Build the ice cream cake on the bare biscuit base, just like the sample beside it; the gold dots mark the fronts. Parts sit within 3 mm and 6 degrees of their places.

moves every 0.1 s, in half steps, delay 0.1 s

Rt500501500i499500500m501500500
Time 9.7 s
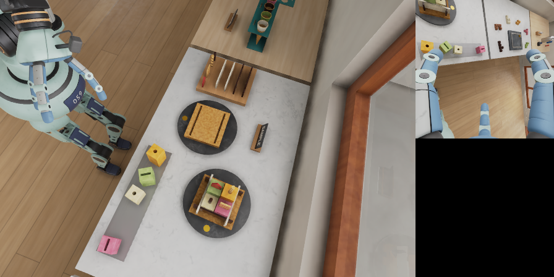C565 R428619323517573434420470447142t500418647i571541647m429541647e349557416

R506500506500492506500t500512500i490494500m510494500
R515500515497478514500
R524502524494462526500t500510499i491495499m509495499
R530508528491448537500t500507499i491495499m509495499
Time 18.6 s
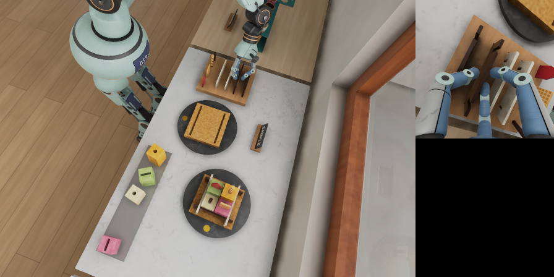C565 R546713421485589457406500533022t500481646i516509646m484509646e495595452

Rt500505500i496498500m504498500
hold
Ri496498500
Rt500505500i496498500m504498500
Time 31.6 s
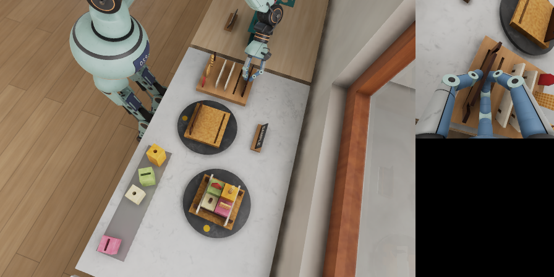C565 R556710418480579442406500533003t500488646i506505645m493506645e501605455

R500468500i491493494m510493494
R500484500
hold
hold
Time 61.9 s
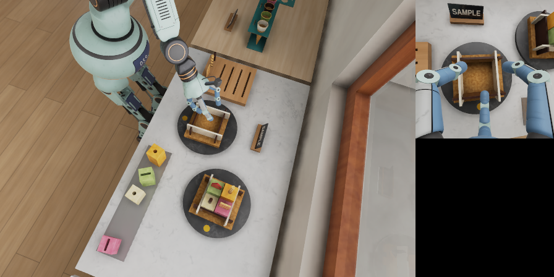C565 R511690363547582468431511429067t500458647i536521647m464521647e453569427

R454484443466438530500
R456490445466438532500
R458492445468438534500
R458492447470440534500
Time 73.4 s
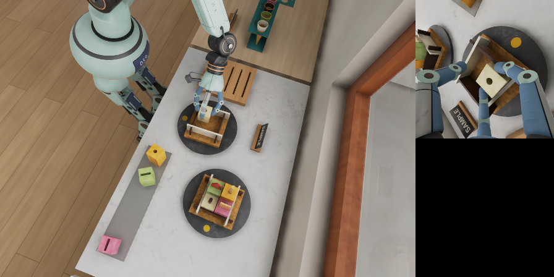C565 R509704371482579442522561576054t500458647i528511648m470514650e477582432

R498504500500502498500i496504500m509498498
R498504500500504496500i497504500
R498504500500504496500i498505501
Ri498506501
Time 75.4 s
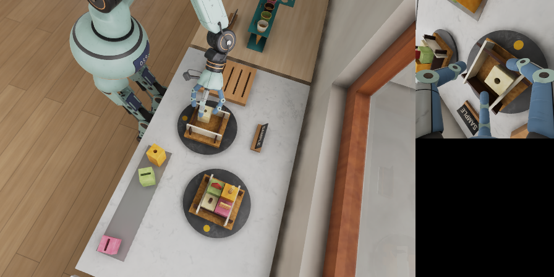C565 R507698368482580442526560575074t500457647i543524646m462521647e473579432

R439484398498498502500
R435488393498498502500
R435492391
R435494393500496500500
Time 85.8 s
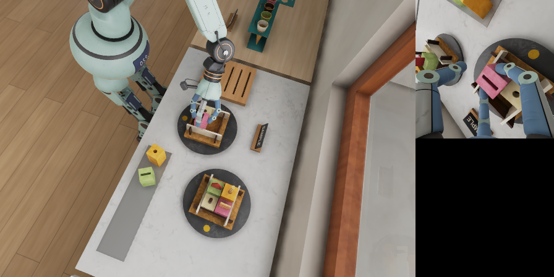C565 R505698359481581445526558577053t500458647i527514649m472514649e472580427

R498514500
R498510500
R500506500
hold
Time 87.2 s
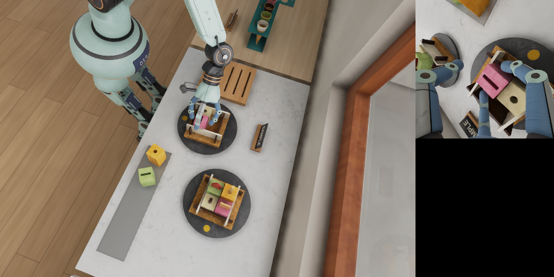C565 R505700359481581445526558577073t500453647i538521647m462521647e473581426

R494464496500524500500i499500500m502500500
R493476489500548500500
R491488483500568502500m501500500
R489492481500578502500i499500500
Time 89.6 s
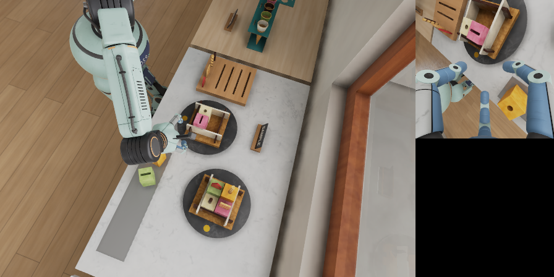C565 R483689340530580553461561431068t500458647i537521647m463521647e448604383

R477498486500580500500
R477498484500580498500
R475500484500580500500
R475500486500578500500
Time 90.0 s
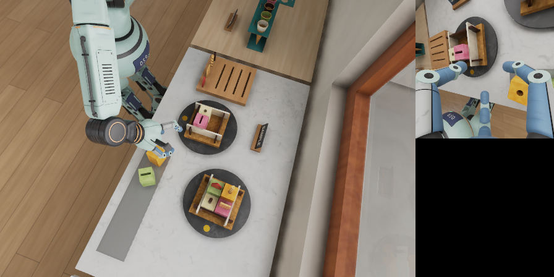C565 R478689336557579522426561472068t500458647i537521647m463521647e437588392

R477500486500580500500
R477502484500580500500
R475504484500578500500
R475506482500574502500
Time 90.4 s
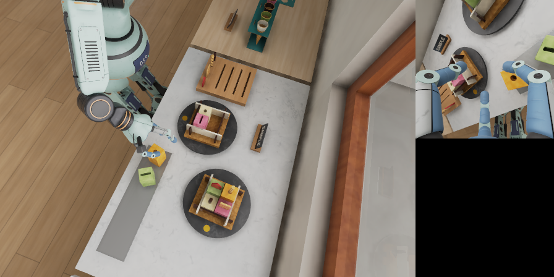C565 R473690332561579490423562513068t500458647i537521647m463521647e435581399

R477508482498560502500
R481510485498542500500
R489506489500522500500
hold
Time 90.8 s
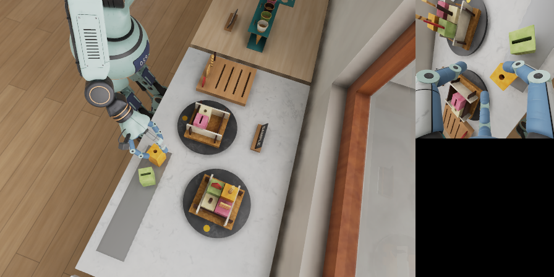C565 R468691327552579466434562543068t500458647i537521647m463521647e436576405

hold
hold
R502516500
R500532502500498500500
R500544502
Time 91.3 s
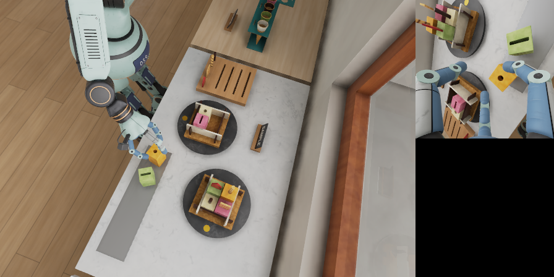C565 R468694328552579467434562543068t500458647i537521647m463521647e436578403

R500544500
R500536500
R500524502
R500512502
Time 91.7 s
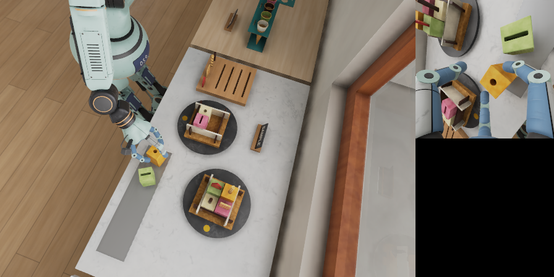C565 R468702328552579467434562543068t500458647i537521647m463521647e437582398

hold
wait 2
Ri491495501m508495501
hold
Ri491495501m509495501
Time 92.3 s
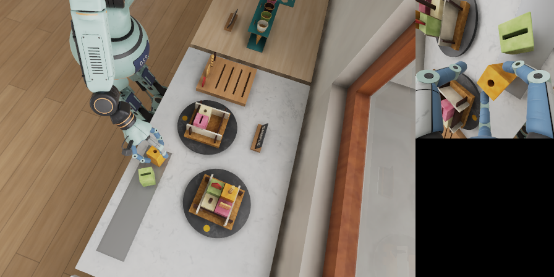C565 R468703328552579467434562543067t500458647i535520647m464520647e437582398

Ri490494500m510495500
Ri490494499m510495499
Ri488494498m511495498
Ri489497498m511496498
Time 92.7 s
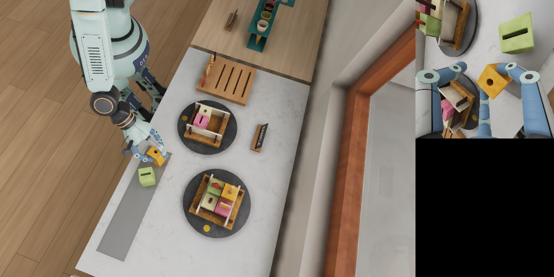C565 R468703328552579467434562543054t500458647i528514649m471515649e437582398

Rm511497498
Ri490499498
hold
hold
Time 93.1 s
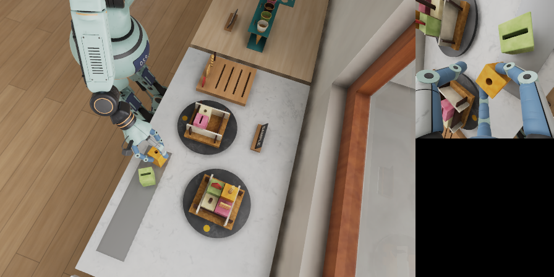C565 R468703328552579467434562543053t500458647i528513649m472514649e437582398

R500494500
R500490500
R500484500
R500480500
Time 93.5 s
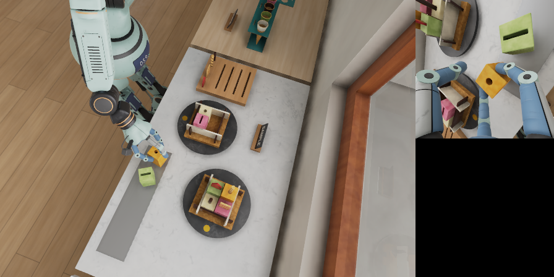C565 R468702328552579467434562542053t500458647i528514649m473514649e437581398

R500476500
R500476500
R500484500
hold
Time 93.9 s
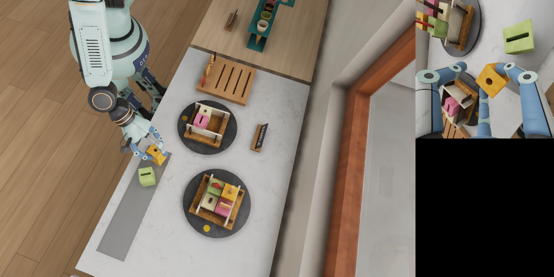C565 R468697328552579467434562543053t500458647i528514649m473514649e436579401

hold
hold
R510484507500498500500
R525468516
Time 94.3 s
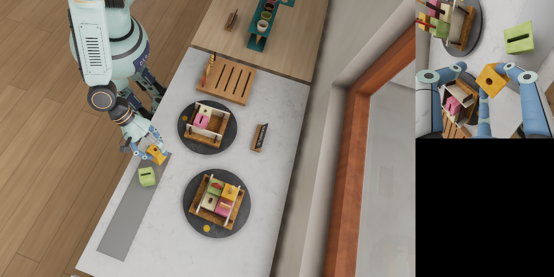C565 R469695328552579467434562542053t500458647i528514649m473514649e436578403

R546456529500496500500
R563448538500492500500
R577446545500490500500
R587450552500488500500
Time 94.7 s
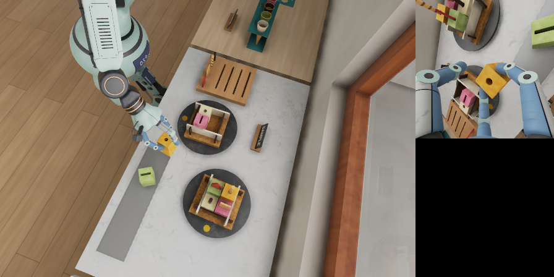C565 R482685336554579469432562539053t500458647i528514649m473514649e440572413

R590456554500488500500
R590460554500486500500
R594464557500486500500
R592470557500486502500
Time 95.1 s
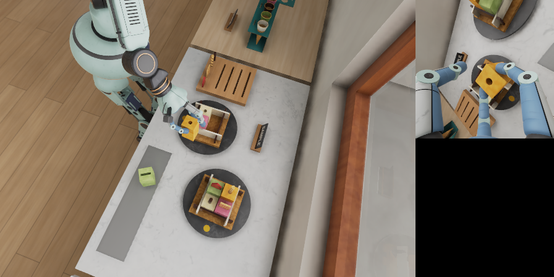C565 R500677346556579474428561533053t500458647i528514649m473514649e444568422

R585482552500486500500
R573492543500488500500
R548510527
R523524514500496500500
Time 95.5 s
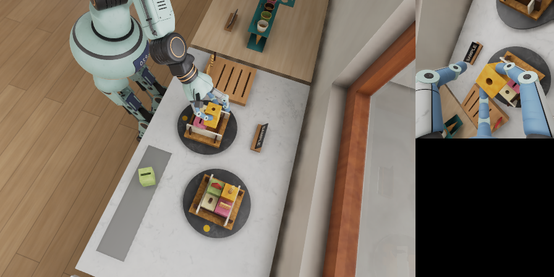C565 R518675357557580479425561526053t500458647i528514649m473514649e449568427

R506518504
R500506502
hold
hold
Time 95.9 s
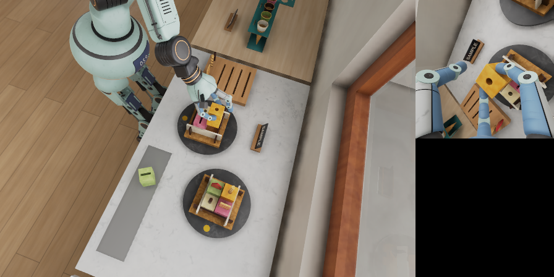C565 R519677358557579479425561525053t500458647i528514649m473514649e451569426

R498514498502498498500
R496526498
R496524498502498498500
R498516500
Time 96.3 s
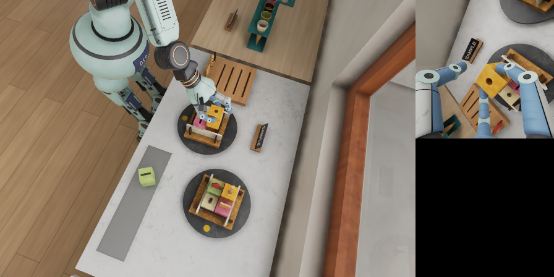C565 R519681357558579481425561525053t500458647i528514649m473514649e451570424

R500512502
R500510502
R496508502
R494508502
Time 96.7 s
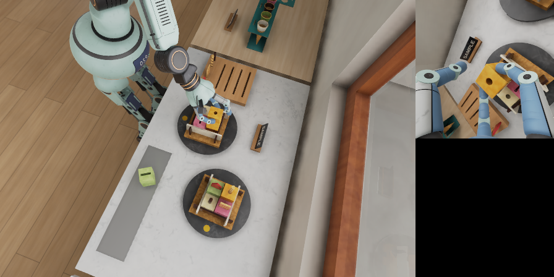C565 R519683358558579481425561525053t500458647i528514649m473514649e452571422

R496508502
R498510500
R500512500
R500514500
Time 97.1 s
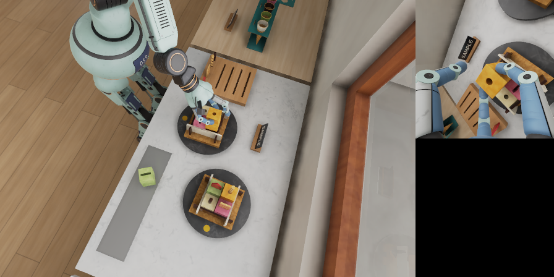C565 R518685358558579481425561525053t500458647i528514649m473514649e453572421

R500510502
hold
hold
hold
R498512498
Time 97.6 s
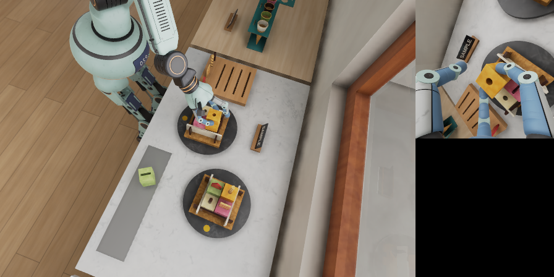C565 R518687358559579481425561525053t500458647i528514649m473514649e454573420

R498524496
R498528496502500500500
R500526496
R500522498
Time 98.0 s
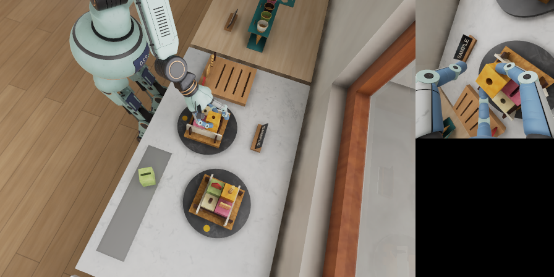C565 R518692357559579482425561525053t500458647i528514649m473514649e456575417

R500514500
R500508500
R500506500
hold
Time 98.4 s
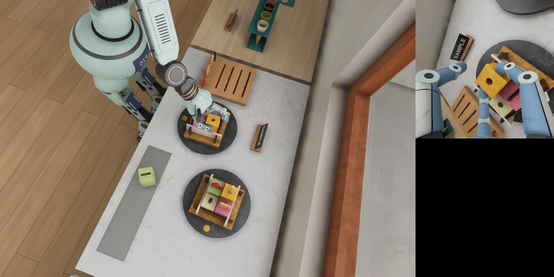C565 R518695357559579482425561525053t500458647i528514649m473514649e456577415

hold
hold
Ri495499499m505499499
Ri499500500m501500500
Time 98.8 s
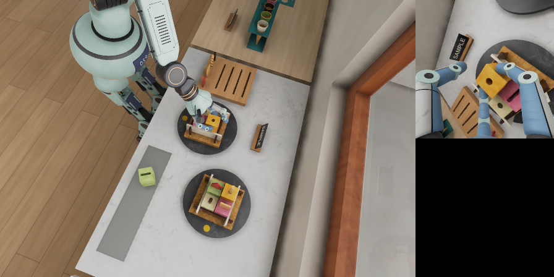C565 R518695357559579482425561525053t500458647i528514649m473514649e456577415

Rt500498500i502501500m498501500
Rt500495500i504502499m496502499
Rt500492500i511507498m489507498
R500496500t500496500i511508498m488509497
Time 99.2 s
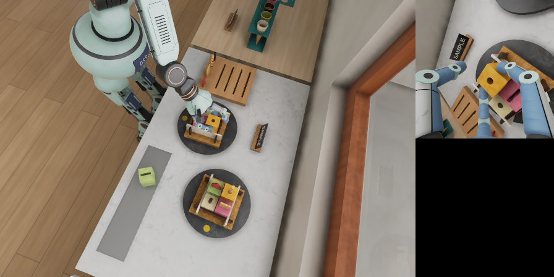C565 R518695357559579482425561525059t500455647i531515649m469515649e456577415

R500478500t500502500i506505498m494506498
R502456494498500500500t500507500i501502499m499502499
R512444471494496502500t500506500i498500499m502500500
R524442446486490505500m502499500
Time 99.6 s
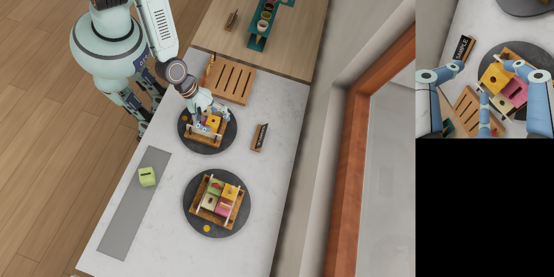C565 R518689356559579481425561524072t500456647i538521647m461522647e454574418

R523442425471480512500
R516442421457472519500
R503448426448464526500
R497458434444460532500
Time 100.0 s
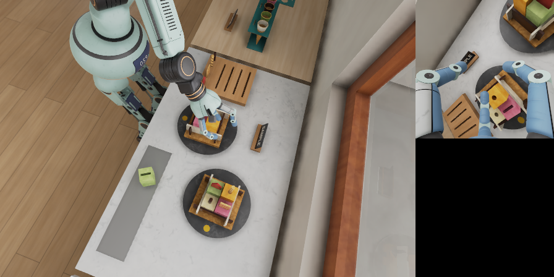C565 R522676340553580471416554496069t500458647i537521647m463521647e454574418

R490468439445458538500
R486474445447458542500
R483478451453458549500
R479482454456456553500
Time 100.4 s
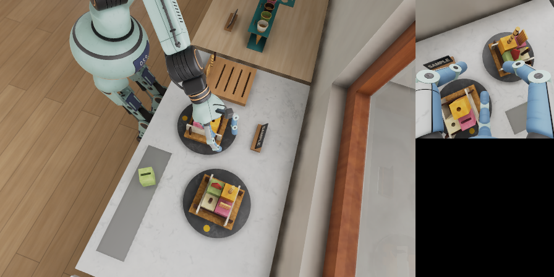C565 R519670328543579457413523457069t500458647i537521647m463521647e455574418

R477488456460456557500
R475490460466458560500
R473492462471458564500
R471494462475456566500
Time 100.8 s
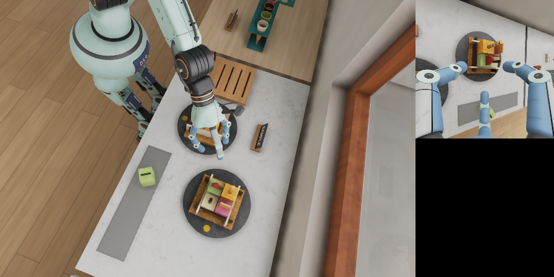C565 R514667318525580445433473431069t500458647i537521647m463521647e457576417

R470496464483456567500
R468498468489458569500
R468500470495458570500
R466502470501456570500
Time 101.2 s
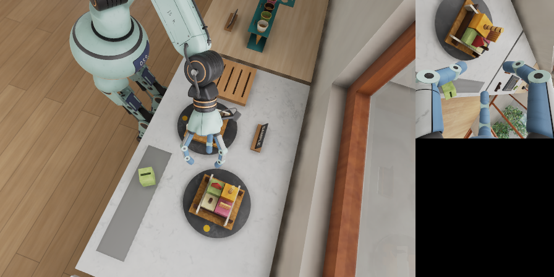C565 R506666309500579439489440421069t500458647i537521647m463521647e461581412

R464504471509456569500
R464506473513458567500
R464510475520458566500
R461512477526456566500
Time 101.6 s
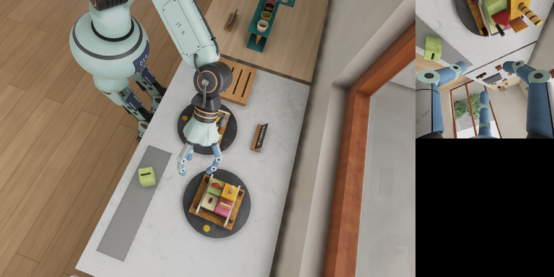C565 R498666304482579442538451421069t500458647i537521647m463521647e464586408

R459514479532458560500
R457516481538458559500
R455520485542456555500
R453524487547456549500
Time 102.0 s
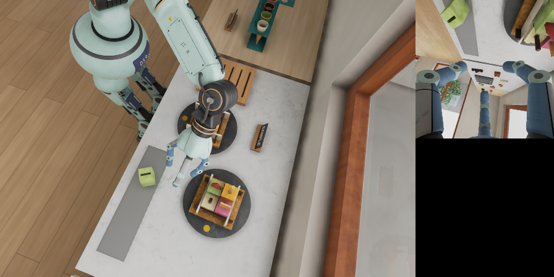C565 R488669300462579453575497434069t500458647i537521647m463521647e467596400

R449528490551456546500
R446534494553458540500
R438542502558458536500
R435550512556460530500
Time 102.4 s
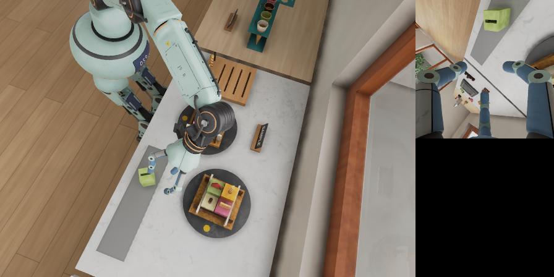C565 R477675299448579469585543469069t500458647i537521647m463521647e466607391

R430562525551466522500
R431568535541474515500
R445558536526484508500
R464542530512492503500
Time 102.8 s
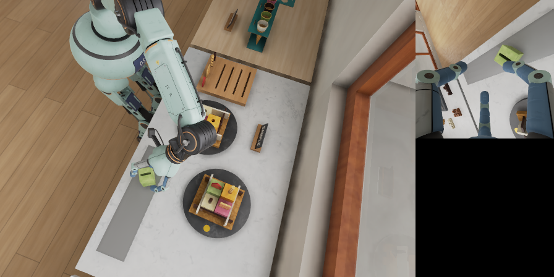C565 R462688304440579485578561511069t500458647i537521647m463521647e463610387

R483522517
R496508506
hold
R500500500
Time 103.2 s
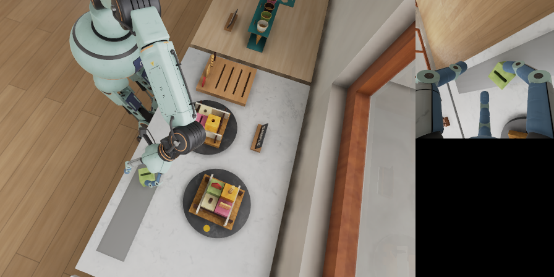C565 R457694308440579487577561517069t500458647i537521647m463521647e462607388

R498502500
R498514502500502500500
R496530502
R498540502
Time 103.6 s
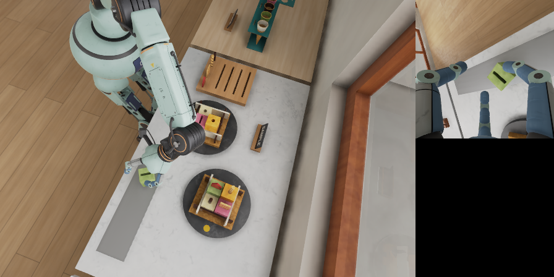C565 R456698309440579487577561517069t500458647i537521647m463521647e462609387

R498542500
R500536500
R500524500
R500510500
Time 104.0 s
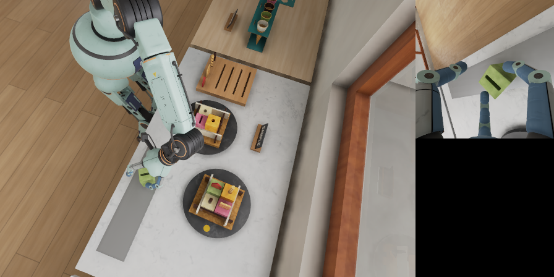C565 R456705309440579487577562517069t500458647i537521647m463521647e462612386

hold
hold
Ri491495500m509495500
Ri493496501m508496501
Ri493496501m508496501
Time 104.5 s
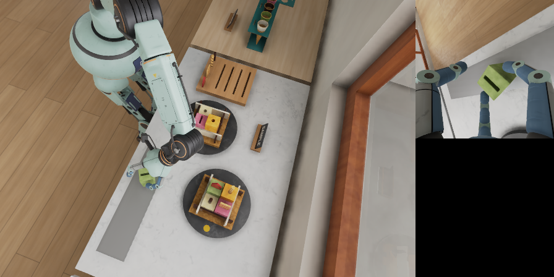C565 R456706309440579487577561517066t500458647i535520647m464520647e463613386

Ri492496501m508496501
Ri492495500m509495500
Ri491496500m509495499
Ri489496499m511495498
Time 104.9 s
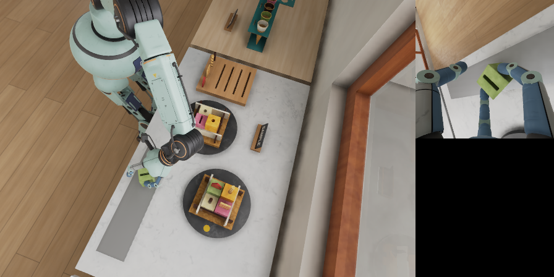C565 R456705309440579487577561517056t500458647i529516649m471516649e463613386

Ri489497498m510497498
hold
Rm510499498
hold
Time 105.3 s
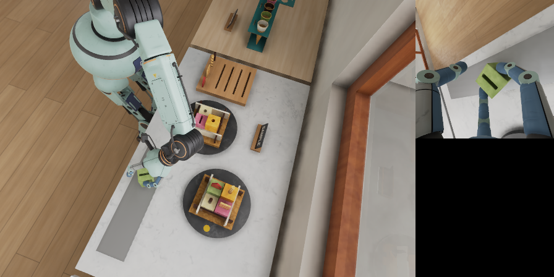C565 R456706309440579487577561517054t500458647i529514649m471514649e463613386

hold
R500496500
R500492500
R500484500
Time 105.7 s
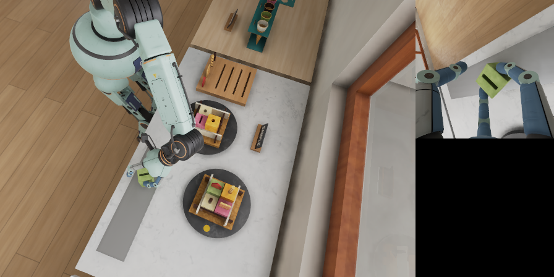C565 R456705309440579487577561517054t500458647i529514649m471514649e462612386

R500478500
R500476500
R500476500
R500484500
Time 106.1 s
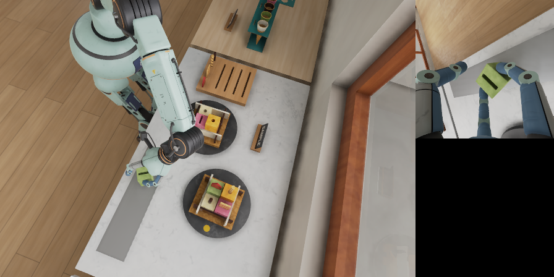C565 R456701309440579487577561517054t500458647i529514649m471514649e462610387

hold
hold
hold
R509484509
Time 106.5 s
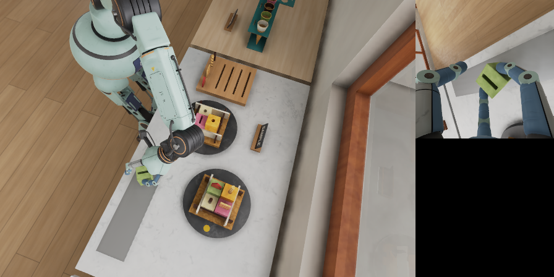C565 R456699309440579487577561517054t500458647i529514649m471514649e462609387

R523466522500494500500
R541452541500484500500
R558448558500476500500
R571446571502470500500
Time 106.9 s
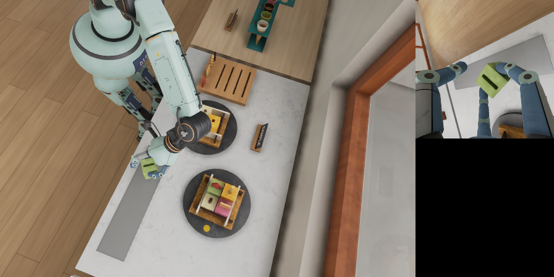C565 R463692315441579482575562523054t500458647i529514649m471514649e463603392

R577450575502466500500
R579456578502464498500
R579462578502464498500
R579464578502462500500
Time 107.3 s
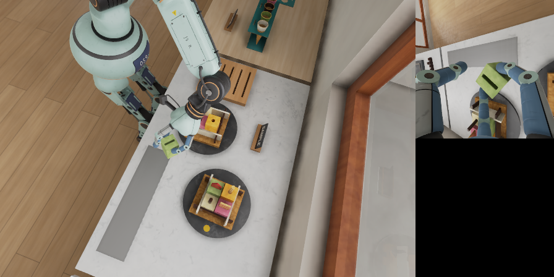C565 R482680333449579466566561544054t500458647i529514649m471514649e467586412

R581466580504460500500
R581470580504460498500
R581474580502460498500
R581478580502458500500
